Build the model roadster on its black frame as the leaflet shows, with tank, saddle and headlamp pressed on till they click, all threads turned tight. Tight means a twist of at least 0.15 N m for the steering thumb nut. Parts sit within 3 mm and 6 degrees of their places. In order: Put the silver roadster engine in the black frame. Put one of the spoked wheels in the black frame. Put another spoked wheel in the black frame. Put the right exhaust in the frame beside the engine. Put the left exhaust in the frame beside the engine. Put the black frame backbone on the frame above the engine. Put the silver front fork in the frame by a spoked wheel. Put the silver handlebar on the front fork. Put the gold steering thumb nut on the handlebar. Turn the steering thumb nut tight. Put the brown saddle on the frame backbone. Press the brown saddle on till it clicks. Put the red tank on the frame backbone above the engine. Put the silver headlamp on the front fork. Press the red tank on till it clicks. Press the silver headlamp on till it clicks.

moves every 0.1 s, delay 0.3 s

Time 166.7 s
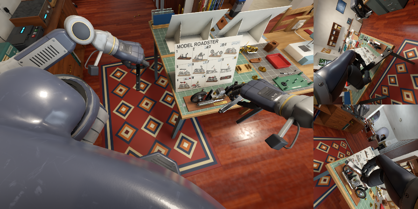C561 R571597306511592537439477576011t516533625i524560625m506558625r490543556l478542551e618584209 L479596346512593534401510509005t519468607i518442608m507455563r489457556l478458551e385565291 E529562

B501447574
Rt500520493 B501449571
B501451568
B501454564
B501458559
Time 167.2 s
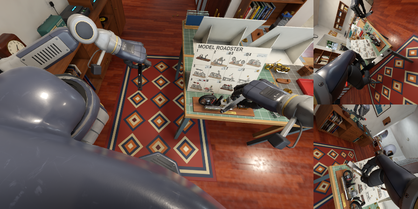C561 R575596307511592537439477576011t515533625i524560625m506558625r490543556l478542551e623585210 L483596347512593535401510509005t519468607i518442608m507455563r489457556l478458551e391564297 E529562

B500462553
Lt499494497i502508495 B500467547
B500471541
B500475535
B499480529
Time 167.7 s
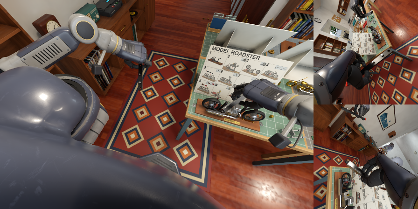C561 R574596307511592537439477576011t515533625i524560625m506558625r490543556l478542551e621585210 L482596347512593535401510509005t519468607i518442608m507455563r489457556l478458551e389564297 E529562

B499485522
B499489515
B500494508
B501496502
B502491500
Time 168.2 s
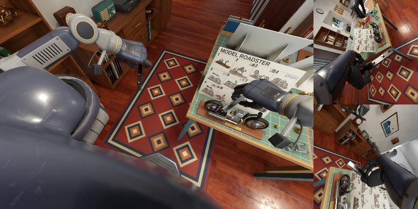C561 R574596307511592537439477576011t515533625i524560625m506558625r490543556l478542551e621585210 L482596347512593535401509509005t518468607i519441608m507455563r489457556l478458551e389564297 E529562

B504481500
B506471500
Rt499520493 B507462500
B509454500
B510447500
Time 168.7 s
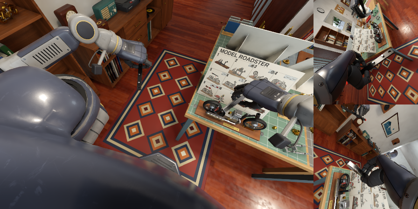C561 R575596307512592537439477576011t515533625i524560625m506558625r490543556l478542551e623585209 L483596347513593534401510509005t518468607i519441608m507455563r489457556l478458551e392563296 E529562

B511442501
B512438501
B513436501
B513436500
B512437500
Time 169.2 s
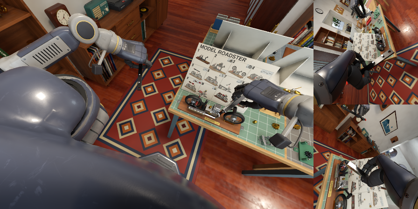C561 R575596307511592537439477576011t515533625i524560625m506558625r490543556l478542551e622585210 L483596347512593535401510509005t518468607i519441608m507455563r489457556l478458551e390564297 E529562

B512439501
B511443501
B510449500
B509456500
B507464501
